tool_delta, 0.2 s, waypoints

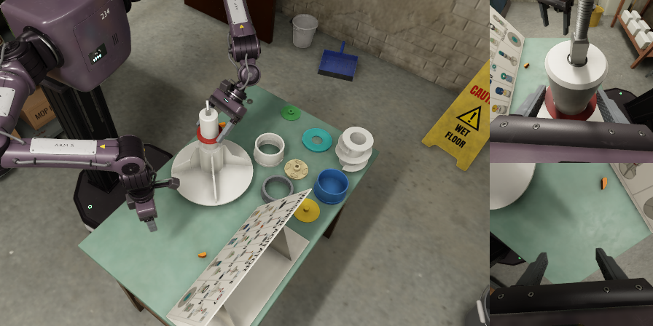R -247 1043 554, 0 100 1, 29 1 -96, 77. L -85 969 810, -56 61 -56, -70 0 71, 80. Base. Camera 1915, 2 82 58, 100 -2 0

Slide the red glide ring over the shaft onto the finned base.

R500500500500500500500 L482500513500500500492 B500500500
